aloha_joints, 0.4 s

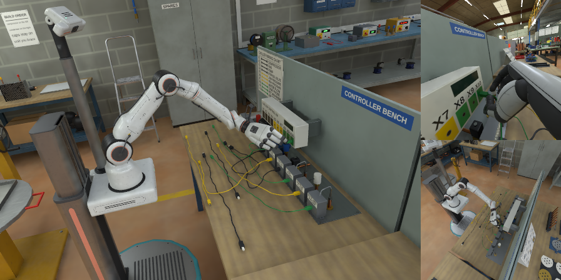R joints -14 43 93 102 -73 24, 836 -33 200, 77 -23 -60, 0 -93 36, 2, tips 24 50 155, 25 85 157, 9 61 102, -14 57 90, -31 56 80. Torso joints 546. Base. Camera 278 -1170 912, 15 87 -47, 97 -22 -11
[-0.249, 0.755, 1.630, 1.784, -1.267, 0.412, 0.02, 0.024, 0.050, 0.155, 0.025, 0.085, 0.157, 0.009, 0.061, 0.102, -0.014, 0.057, 0.090, -0.031, 0.056, 0.080, 0.546, 0.000, 0.000, 0.000]

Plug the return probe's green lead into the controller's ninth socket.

[-0.261, 0.580, 1.877, 1.622, -1.226, 0.464, 0.01, 0.024, 0.050, 0.154, 0.025, 0.084, 0.157, 0.008, 0.062, 0.104, -0.014, 0.057, 0.094, -0.030, 0.055, 0.083, 0.546, 0.000, 0.000, 0.000]
